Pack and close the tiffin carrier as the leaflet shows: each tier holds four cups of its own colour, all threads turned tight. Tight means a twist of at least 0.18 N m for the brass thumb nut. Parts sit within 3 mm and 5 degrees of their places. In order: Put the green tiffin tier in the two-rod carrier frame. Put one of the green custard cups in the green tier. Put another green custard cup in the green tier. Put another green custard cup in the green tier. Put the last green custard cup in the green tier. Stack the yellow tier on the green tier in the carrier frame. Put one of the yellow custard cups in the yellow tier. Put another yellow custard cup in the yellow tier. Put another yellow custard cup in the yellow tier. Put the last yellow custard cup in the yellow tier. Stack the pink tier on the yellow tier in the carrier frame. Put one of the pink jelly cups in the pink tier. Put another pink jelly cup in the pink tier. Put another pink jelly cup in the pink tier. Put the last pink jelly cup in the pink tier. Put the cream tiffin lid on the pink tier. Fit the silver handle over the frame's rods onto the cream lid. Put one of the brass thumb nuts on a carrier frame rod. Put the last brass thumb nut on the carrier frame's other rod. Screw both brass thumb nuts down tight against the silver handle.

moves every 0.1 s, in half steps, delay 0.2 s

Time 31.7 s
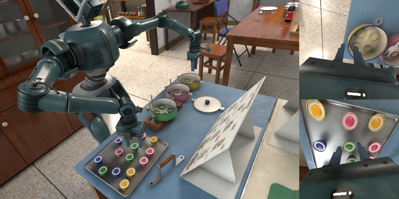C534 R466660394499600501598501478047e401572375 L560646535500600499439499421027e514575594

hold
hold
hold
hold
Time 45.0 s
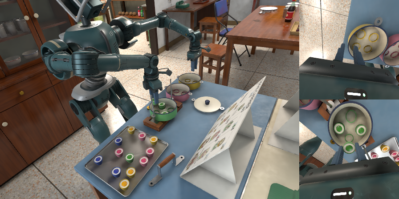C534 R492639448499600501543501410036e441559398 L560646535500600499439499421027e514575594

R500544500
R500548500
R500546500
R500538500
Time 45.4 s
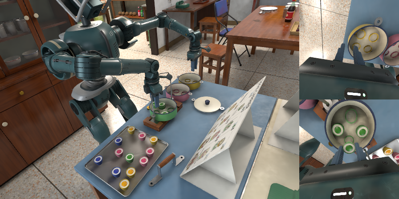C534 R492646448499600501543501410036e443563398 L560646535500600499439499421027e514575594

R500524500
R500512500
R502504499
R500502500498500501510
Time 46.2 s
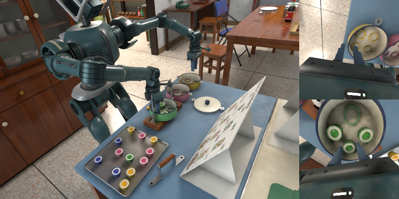C534 R492655448499600500543501410042e444568399 L560646535500600499439499421027e514575594

hold
R500488500
R500470500
R500442500
R498416501
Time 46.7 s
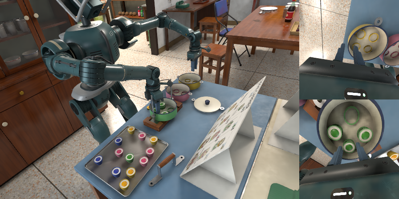C534 R492653448499600500543501410042e444567399 L560646535500600499439499421027e514575594

R500398500e480440494
R500390500500500500505e479438499
R498392492e473444495
R497402479500502500500
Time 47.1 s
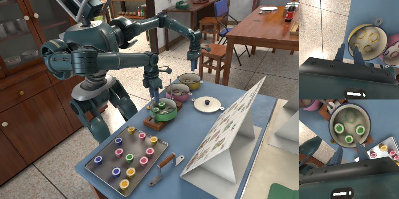C534 R492634448500600500543500410042e441558398 L560646535500600499439499421027e514575594

R493428457
R487454435501504502500
R481484414501504502500
R475510401500506500500
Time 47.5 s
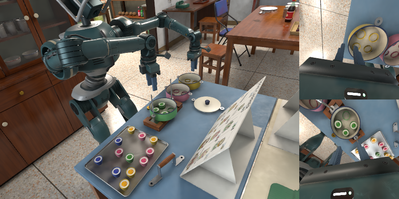C534 R491615441500600500542500409047e434548396 L560646535500600499439499421027e514575594

R468536396500506500500
R463554396500506500500e437530457
R460568397498506501500e437534461
R454578400498506501500e437538466
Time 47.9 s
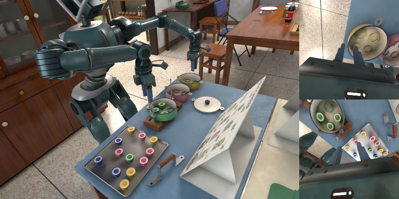C534 R485619419500600501538501408047e421551386 L560646535500600499439499421027e514575594

R449582402500506500500
R445582404500506500500
R443576412
R445568422498504501500
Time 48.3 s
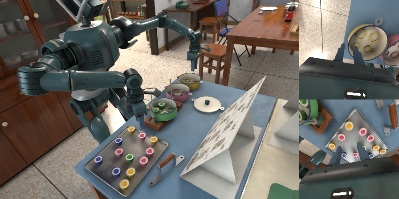C534 R475636397499600501534501406047e407559378 L560646535500600499439499421027e514575594

R455554439497506499500
R467538458
R479522475
R489510487
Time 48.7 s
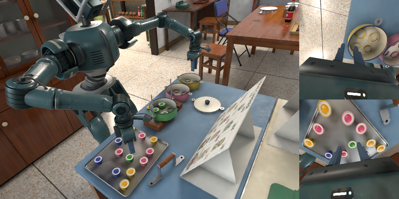C534 R464650382500600500530500405047e395567374 L560646535500600499439499421027e514575594

hold
hold
hold
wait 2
R501504502
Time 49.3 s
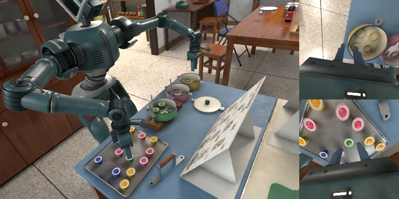C534 R462652379500600500530500405047e392569374 L560646535500600499439499421027e514575594

R501510502503502501500e507498501
R498520501
R500528500
R500534500
R500530500
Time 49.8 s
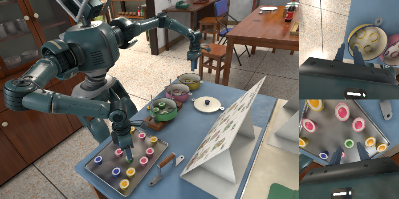C534 R462654379499600501529501404047e393569374 L560646535500600499439499421027e514575594

R500522500
R500512500500500500484
R500506500
hold
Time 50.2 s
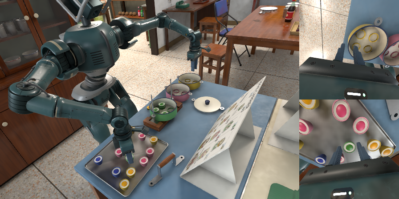C534 R462660379499600501530501404047e395572374 L560646535500600499439499421027e514575594

hold
hold
R500500500500500500494
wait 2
R500488500
R501470502
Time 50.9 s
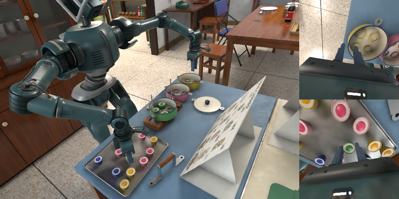C534 R462661379499600501530501404036e395572374 L560646535500600499439499421027e514575594

R508440507
R519418516500498500500
R537412531e523458507
R556418548500496500500
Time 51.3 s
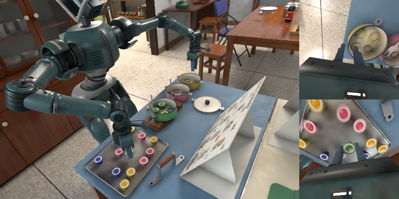C534 R464651380500600501530501405036e394569374 L560646535500600499439499421027e514575594

R570440564
R578466576500496500500
R579486582500494500500
R577496587500494500500e592490536
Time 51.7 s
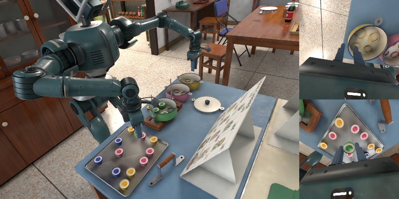C534 R476636392499600501532501405036e403561376 L560646535500600499439499421027e514575594

R574498591500494500500
R569498593502494499500
R564500598502494499500
R561500599
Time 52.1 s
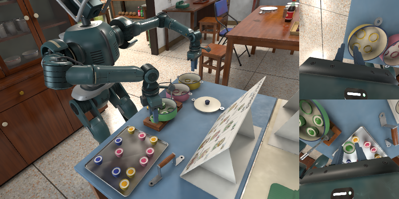C534 R493635412499600501537501407036e423560384 L561646535500600499439499421027e514575594

R555500602499496498500
R551500602499494498500
R542506593500494500500
R531512578
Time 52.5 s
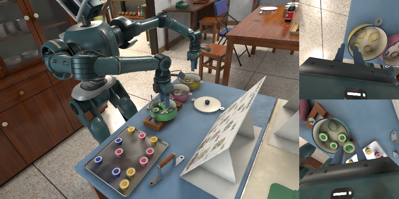C534 R505635435499600501540501408036e440561396 L560646535500600499439499421027e514575594

R521518554501498497500
R513520532
R504514513
R502508504
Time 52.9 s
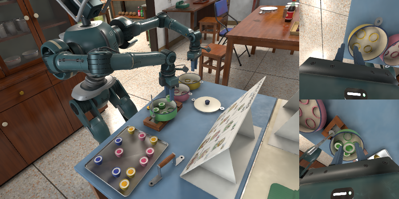C534 R511638450499600501543501409036e451564408 L560646535500600499439499421027e514575594

hold
hold
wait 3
R500502500500498500500 L502502499
R500508500 L504508498502500499500
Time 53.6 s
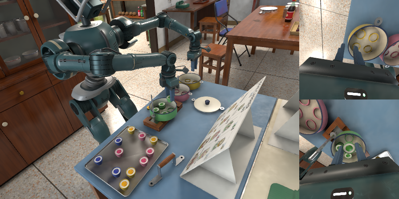C534 R512640451499600501542501409036e452565409 L560646535500600499439499421027e514575594

R501522502 L504518498
R501534502 L504526500
R500544500 L503534501
R499548498 L500538500
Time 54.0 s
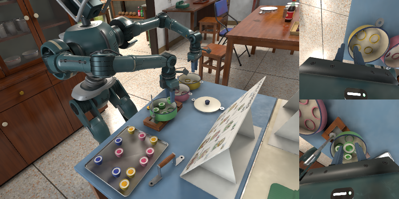C534 R512643451499600501543501410036e452567410 L561649535500600500439500421027e515575593

R500546500 L500534500
R502538499 L500530500
R500524500 L500520500
R500512500 L500510500
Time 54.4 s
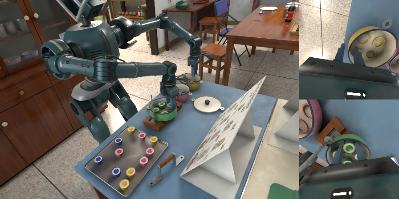C534 R512653451499600501543501410036e453572411 L561656535500600500439500421027e516576592

hold
R500500500500500500510 L500500500500502500473
R500500500500500500507
hold
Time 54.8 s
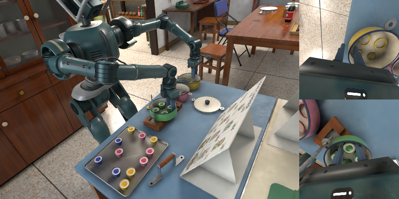C534 R512655451499600501543501410036e453574411 L561658535500600500439500421026e517577591

hold
hold
hold
hold
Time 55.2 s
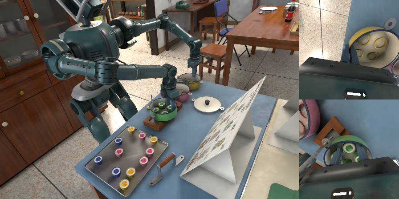C534 R512655451499600501543501410043e453574411 L561658535500600500438500421004e517577591

hold
R500486500 L500488500
R500468500e500474500 L500470500
R500442500 L499440498
R497418499 L498414496
R493398490 L495396489500504500500
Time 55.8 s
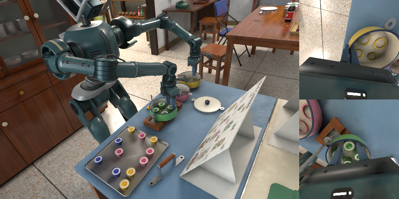C534 R512651451499600501543501410043e453572411 L561654535501600500438501421004e516576592

R487390477500500500504 L489388477500510500500
R474392455500498500500 L478384455500520500500
R462402434 L468386433501530502500e523474469
R451426415 L459400413501540502500e535466452
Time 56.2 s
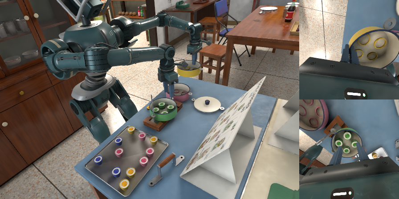C534 R510628447500600501543501410047e449560407 L560631531501600500434501425004e514574594

R444452401 L455420402498544501500e540464439
R440478393499498503500 L453448396498546501500e540468430
R440498393 L451472393499548503500
R440518393501498502500 L451488393501550502500
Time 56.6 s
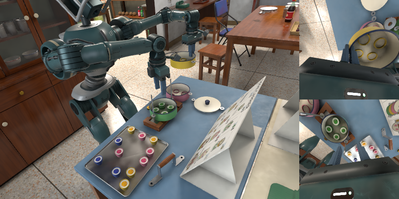C534 R499613427500600501544501410047e434551394 L551611512501600500415501448004e521567584

R440532393500498500500 L451496393498550501500
R442546397e426524462 L451500393498550501500
R446554406498498501500e435524471 L451500393498550501500
R457546423 L451498393498548501500
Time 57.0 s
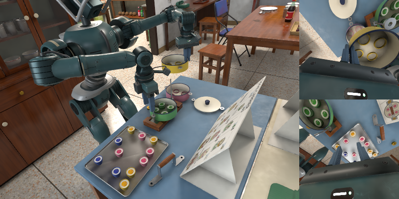C534 R486618404500600501546501411047e417554382 L540608488501600501401501484004e530562566

R469536444 L451498393498548501500e505486395
R481522469 L451500393500548500500e497486393
R491510486500500500500 L452498394500548500500e490494392
R497502495 L453498401498548501500e484496401
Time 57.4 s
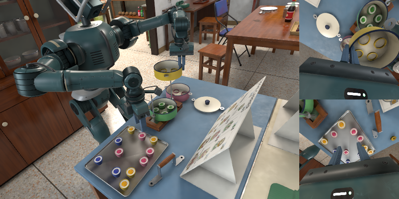C534 R478628388499600500546501411047e405559377 L529608464501600500402501522004e533560543

L458498407498544501500
L466500425498534501500
L475500448500524500500
L486498471500514500500
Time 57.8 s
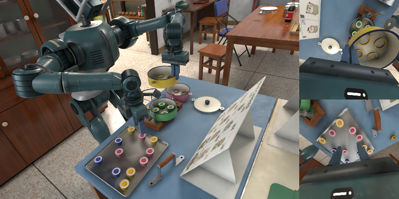C534 R477628387500600501546501411047e404560377 L519608443501600500416501554004e530558520

L494498487
L500498496
hold
L500498500501502502500
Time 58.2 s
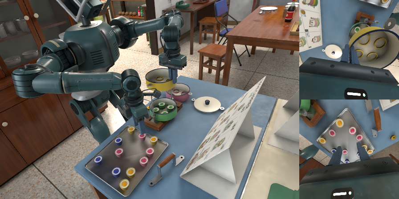C534 R477628387500600500546501411047e404560377 L516609437501600500421501561004e527559512

hold
hold
L498504501
L498510501
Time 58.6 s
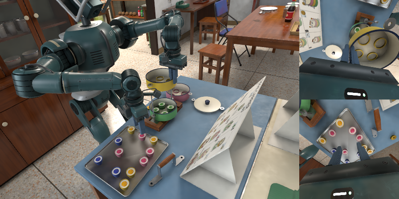C534 R477628387500600501546501411047e404560377 L516608437501600500421500562004e527559512

L498524501
L498536501
L498540501
L501538502
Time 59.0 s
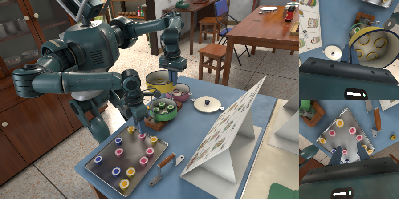C534 R477628387500600501546501411047e404560377 L516612437501600500421500562004e527560512

L500528500
L500514500
L500504500501500502500
hold
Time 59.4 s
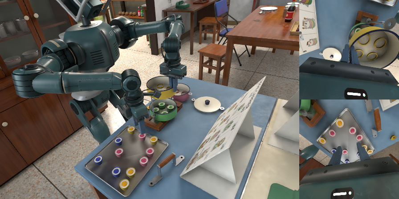C534 R477628387500600501547501411047e404560377 L516620437501600500421500562004e528564512

hold
hold
L498502501
L498506501
L500508500
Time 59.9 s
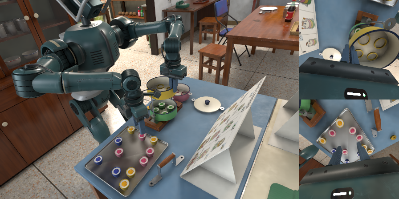C534 R477628387500600501546501411047e404560377 L516620437500600500421500562004e528564512

L500508500
L500508500
L500508500
L500508500
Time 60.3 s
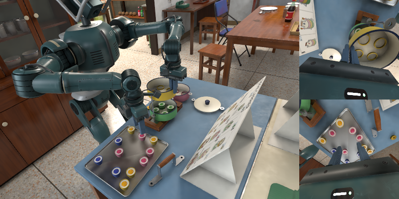C534 R477628387500600501546501411047e404560377 L516622437500600500421500562004e528565512

L500510500
L498510501
L498510501
L500508500
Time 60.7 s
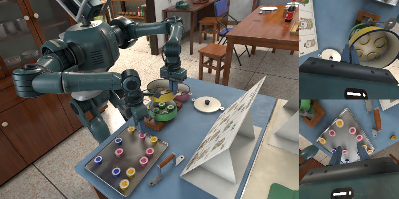C534 R477628387500600501546501411047e404560377 L516624437500600500421500562004e528566512

L500508500
L500506500
hold
L500500500
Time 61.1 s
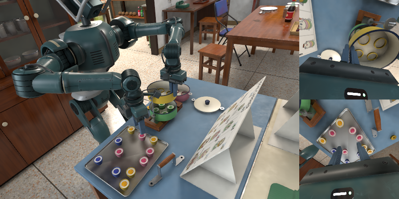C534 R477628387500600501546501411047e404560377 L516626437500600500421500562004e528568512

hold
hold
L498502501
L498506501
L501518502
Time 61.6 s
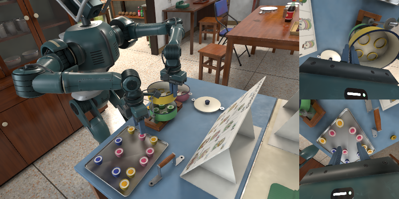C534 R477628387500600501546501411047e404560377 L516627437500600500421500562004e528568512

L501530502
L500540500
L498544501
L498542501
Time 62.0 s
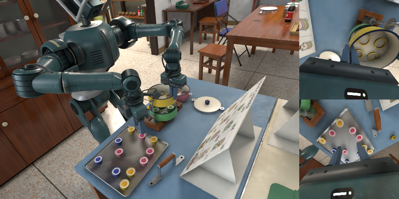C534 R477628387500600501546501411047e404560377 L516632437500600500421500562004e528570512

L500536500
L500522500
L498510501
hold
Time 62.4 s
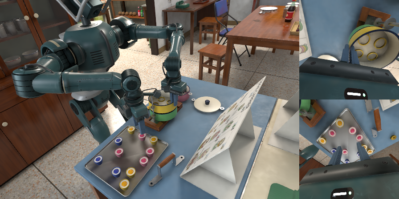C534 R477628387500600501546501411047e404560377 L516641437500600500421500562004e528575511

L500500500500500500518
L500500500
hold
hold
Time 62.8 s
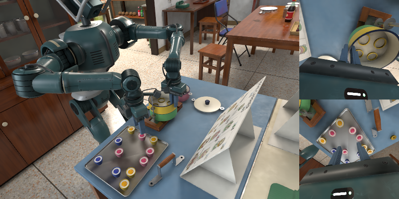C534 R477628387500600501546501411047e404560377 L515642437500600500421500562014e528575511

hold
hold
R504504505 L500488500
R510510511 L500472500
R517526523 L500456500
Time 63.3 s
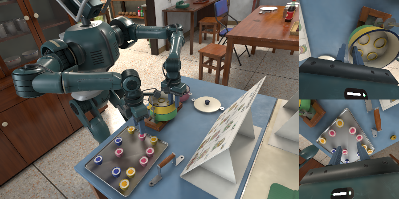C534 R477628387500600501546501411047e404560377 L515642437500600500421500562022e528575511

R527546534 L501450502500498500500
R533570542 L509458509500492500500
R534582544 L515474522500484500500
R531574536 L528488544500468500500
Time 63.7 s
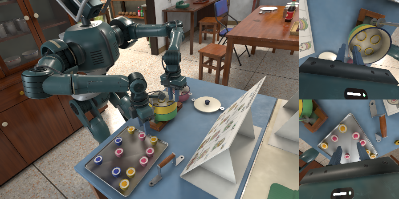C534 R482636393499600501546501411047e409562378 L516632437500600500420500561022e528571512

R522556527 L541498567500452500505e521490567
R512534516 L549504589501438502500e523494589
R506518508 L549508603501428502500e519496604
L546518611502424499500e512502608
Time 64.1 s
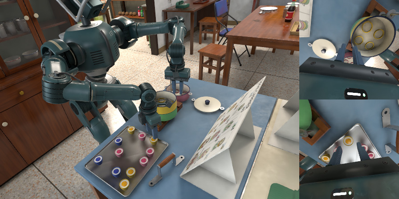C534 R487651401499600501547501412047e419570380 L523630449500600500406500535027e532569522

L541526613502424499500
L536536616500424500500
L529544617500424500500
L521544614501426502500
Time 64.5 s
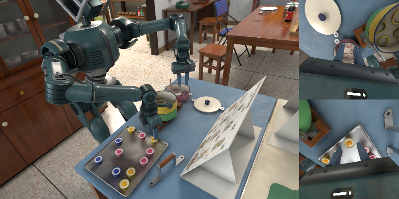C534 R488652401500600501546501411047e420571381 L533634473500600499402500478027e534569546

L516538608501432502500
L509530589502446499500
L504520564502460499500
L502510537500476500500
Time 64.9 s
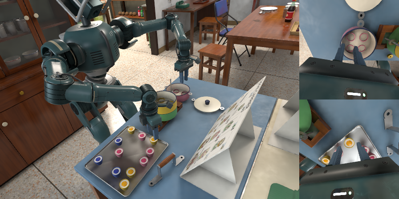C534 R488652401500600501546501411047e420571381 L537643498500600499427499431027e529574570

L501504517500490500500
hold
hold
L500500500
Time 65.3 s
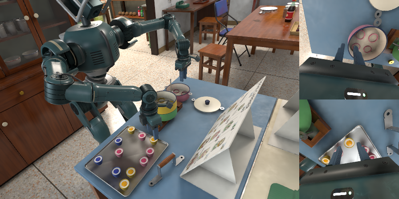C534 R488652401500600501546501411047e420571381 L538645505500600499439499421027e525575579

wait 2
R500504500
R500510500
R500520500
R500528500
R498532501500502500500
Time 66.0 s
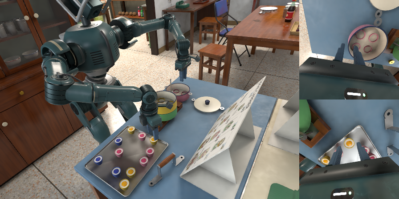C534 R488653401500600501546501411047e420572381 L538645505500600499439500421027e525575579

R500530500
R500522500
R500512500500500500485
hold
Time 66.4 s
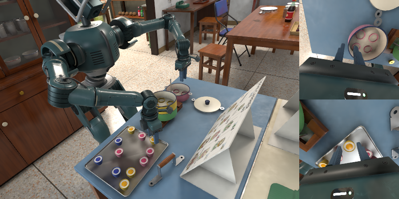C534 R488660401499600501546501411047e421575381 L538645505500600499439500421027e525575579

hold
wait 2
R500500500500500500495
hold
hold
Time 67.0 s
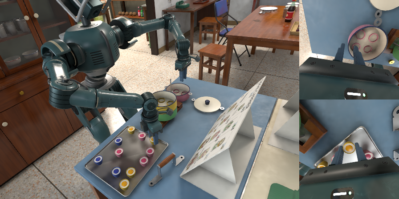C534 R488661401499600501546501411035e422576382 L538645505500600499439500421027e525575579

R500486500
R501470502e499478498
R504442509e500466500
R510416522e502454504
R521398543
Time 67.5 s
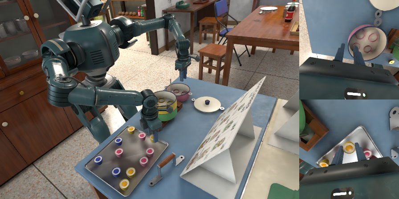C534 R488656402499600501546501411035e421574381 L538645505500600499439499421027e525574579

R533390564
R541396582501502502500 L500498500500498500500
R548414595
R551446602500502500500
